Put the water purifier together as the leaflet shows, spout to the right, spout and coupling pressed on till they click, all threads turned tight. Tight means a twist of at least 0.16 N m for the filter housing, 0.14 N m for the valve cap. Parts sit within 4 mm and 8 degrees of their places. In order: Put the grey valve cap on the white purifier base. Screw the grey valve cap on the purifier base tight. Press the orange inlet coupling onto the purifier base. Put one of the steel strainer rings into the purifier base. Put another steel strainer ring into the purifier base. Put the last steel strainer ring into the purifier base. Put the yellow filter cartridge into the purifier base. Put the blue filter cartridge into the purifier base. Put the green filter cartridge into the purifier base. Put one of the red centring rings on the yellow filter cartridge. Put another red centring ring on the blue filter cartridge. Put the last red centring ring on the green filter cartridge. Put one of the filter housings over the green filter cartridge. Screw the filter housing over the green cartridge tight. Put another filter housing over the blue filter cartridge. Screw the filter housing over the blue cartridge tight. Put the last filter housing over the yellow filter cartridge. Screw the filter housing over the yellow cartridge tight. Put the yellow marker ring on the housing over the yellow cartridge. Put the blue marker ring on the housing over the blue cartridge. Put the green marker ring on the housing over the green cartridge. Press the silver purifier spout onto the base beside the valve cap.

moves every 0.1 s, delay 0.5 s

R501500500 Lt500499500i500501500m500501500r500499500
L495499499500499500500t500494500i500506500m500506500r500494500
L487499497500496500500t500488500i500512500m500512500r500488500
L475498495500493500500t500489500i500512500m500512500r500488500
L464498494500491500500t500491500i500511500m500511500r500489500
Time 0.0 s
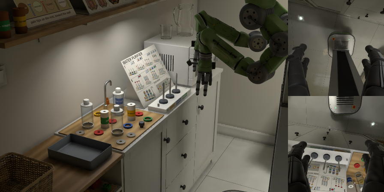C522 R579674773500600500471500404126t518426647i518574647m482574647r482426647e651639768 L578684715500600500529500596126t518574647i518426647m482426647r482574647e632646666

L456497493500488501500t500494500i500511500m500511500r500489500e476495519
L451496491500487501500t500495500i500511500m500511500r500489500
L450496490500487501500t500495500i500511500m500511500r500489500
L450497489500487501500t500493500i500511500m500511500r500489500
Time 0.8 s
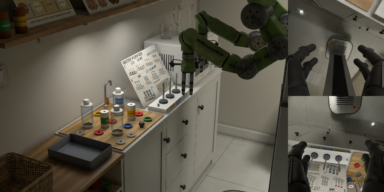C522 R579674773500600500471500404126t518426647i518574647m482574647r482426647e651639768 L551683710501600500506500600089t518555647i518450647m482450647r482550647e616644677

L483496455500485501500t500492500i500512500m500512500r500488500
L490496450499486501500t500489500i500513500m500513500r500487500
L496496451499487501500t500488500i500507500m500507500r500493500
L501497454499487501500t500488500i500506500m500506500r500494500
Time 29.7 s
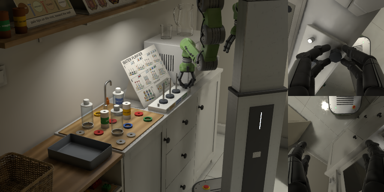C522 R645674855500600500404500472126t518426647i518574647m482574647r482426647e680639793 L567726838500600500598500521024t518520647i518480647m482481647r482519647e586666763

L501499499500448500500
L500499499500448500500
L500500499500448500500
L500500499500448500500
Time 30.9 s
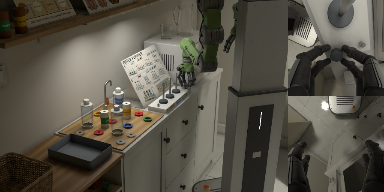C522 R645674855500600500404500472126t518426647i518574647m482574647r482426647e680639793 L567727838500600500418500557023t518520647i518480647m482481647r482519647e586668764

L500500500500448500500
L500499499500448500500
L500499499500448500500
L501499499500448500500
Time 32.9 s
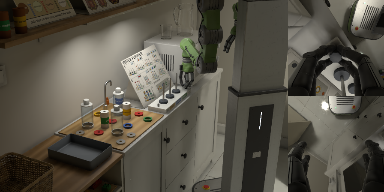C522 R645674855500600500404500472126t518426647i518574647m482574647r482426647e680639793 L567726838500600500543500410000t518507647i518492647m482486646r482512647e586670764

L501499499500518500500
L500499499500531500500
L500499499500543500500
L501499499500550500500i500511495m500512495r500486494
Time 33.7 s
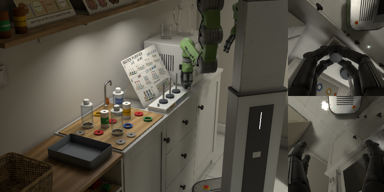C522 R645674855500600500404500472126t518426647i518574647m482574647r482426647e680639793 L567727838500600500502500400000t519506645i518494646m482489646r482510647e586669764

L501499500500552499500
L501499499500552500500
L501499499501552500500
L501499500501552500500
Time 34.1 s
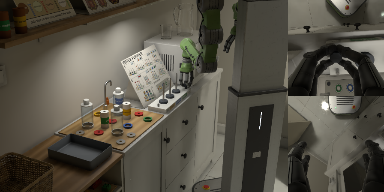C522 R644674855500600500404500472126t518426647i518574647m482574647r482426647e680639793 L567727838499600500431499427000t519506645i518494646m482490645r482510647e586669764

L500499500500552500500
L501499500500552500500
L501499500500552500500
L501499500501553500500
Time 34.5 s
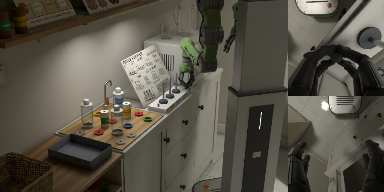C522 R644674855500600500404500472126t518426647i518574647m482574647r482426647e680639793 L567727838500600500400500496000t519506645i518494646m482492645r482510646e586668763

L501499500501553500500
L501499500500552500500
L502499500500552500500e500501501
L502499500500552500500
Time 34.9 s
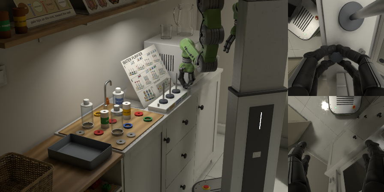C522 R644674855500600500404500472126t518426647i518574647m482574647r482426647e680639793 L567727838500600500426500567000t520506645i518494646m482492645r482509646e586668764

L502499500500552500500
L502499500501552500500
L502499500501552500500
L502499500500552500500
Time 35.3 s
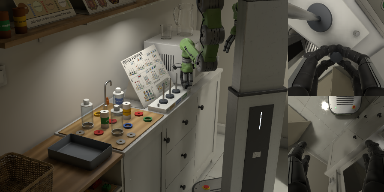C522 R644674855500600500404500472126t518426647i518574647m482574647r482426647e680639793 L567727838500600500494500600000t520506645i518494646m482492645r482509646e586667764

L502499499500553500500
L502499499500553500500
L502499499500552500500
L502499499500547500500
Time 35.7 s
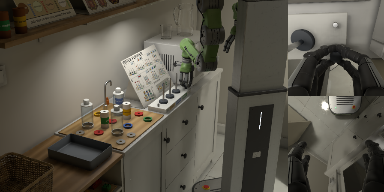C522 R644674855500600500404500472126t518426647i518574647m482574647r482426647e680639793 L566727838500600500566500576000t520506645i518494646m482491645r482509646e586667763

L502499499500538500500
L502499499500525500500
hold
hold
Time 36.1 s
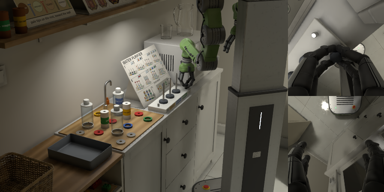C522 R644674855500600500404500472126t518426647i518574647m482574647r482426647e680639793 L566727838500600500600500499000t520506645i518494646m482491645r482509646e586665763

L502499499500500499500
hold
hold
Lt499495497i500513493m500511495r500486493
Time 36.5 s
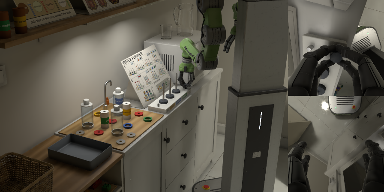C522 R644674855500600500404500472126t518426647i518574647m482574647r482426647e680639793 L566727838499600500595501469000t520506645i518494646m482491645r482509646e586665763

Lt499502500i500503497m500503498r500496497
Lt499511502i500491500m500493501r500507500
Lt499513502i500487501m500490502r500510501
Lt499513502i500486501m500489502r500511501
Lt500506501i500490501m500491501
Lt500501500i500497500m500496500r500503500
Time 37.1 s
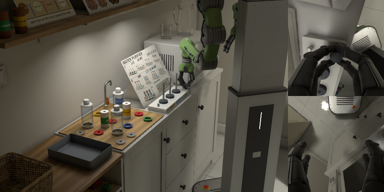C522 R644674855500600500404500472126t518426647i518574647m482574647r482426647e680639793 L567727838500600500595500468000t519506645i518494646m482491645r482509646e586665763

Li500501500m500500499
L500499499500494500500m500502500r500499500
L500499499500482500500
L500500499500469500500
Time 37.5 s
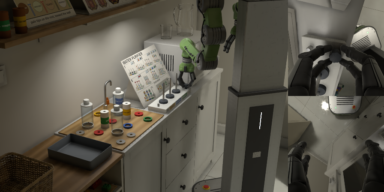C522 R645674855500600500404500472126t518426647i518574647m482574647r482426647e680639793 L567727838500600500595500469023t518520647i518481646m482481647r482519647e586665763

L501500499500457500500
L501499499500450500500
L500499499500448500500
L500499499500448500500
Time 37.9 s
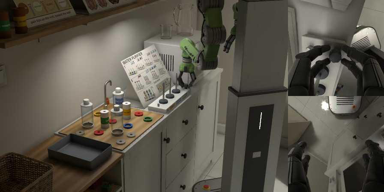C522 R645674855500600500404500472126t518426647i518574647m482574647r482426647e680639793 L567727838500600500597500475023t518520647i518480646m482480646r482520647e586665763

L500500499500448500500
L500499500500448500500
L500499500500448500500
L501500499500448500500
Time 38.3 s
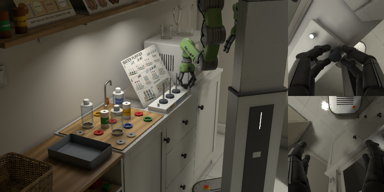C522 R645674855500600500404500472126t518426647i518574647m482574647r482426647e680639793 L567727838500600500592500539023t518520647i518481646m482481647r482520647e586666763

L501500499500448500500
L500499499500448500500
L500499499500448500500
L500500499500448500500
